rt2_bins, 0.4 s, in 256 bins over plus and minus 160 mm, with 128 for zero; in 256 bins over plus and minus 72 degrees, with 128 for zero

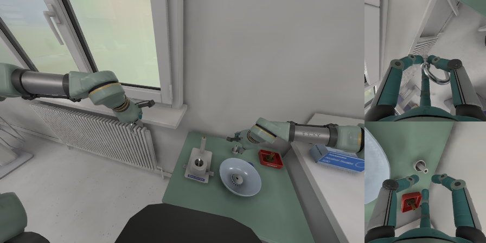R 588 -207 118, 50 0 -86, 81 -34 47, 32, tips 0 -24 147, 21 12 147, -21 12 147. L 487 287 280, 53 8 -85, -48 -79 -38, 14, tips 0 15 147, 13 -7 146, -13 -7 146. Base. Camera 110 16 607, 77 15 -62, 19 -98 0

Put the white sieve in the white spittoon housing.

0 146 129 111 127 157 128 198 128 128 128 128 128 128 128 128 128 128 128 128 128 128 128 255 128 128 128 128 128 128 128 128 128 128 128 128
